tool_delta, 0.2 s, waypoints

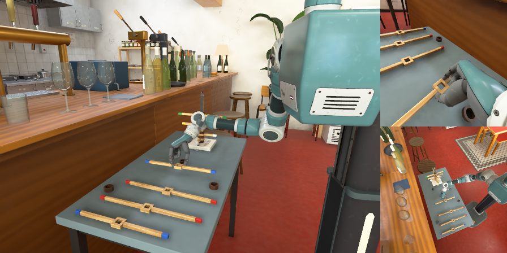R -46 442 937, 4 91 -42, -99 -2 -15, 22, tips 15 21 124, 15 71 125, 7 44 67, -10 40 60, -21 39 54. Base. Camera 1215, 0 28 96, 100 -1 0

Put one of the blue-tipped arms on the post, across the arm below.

R507486445496500507485t501506499i501493499m500500498r500501498l500501499 B500500500
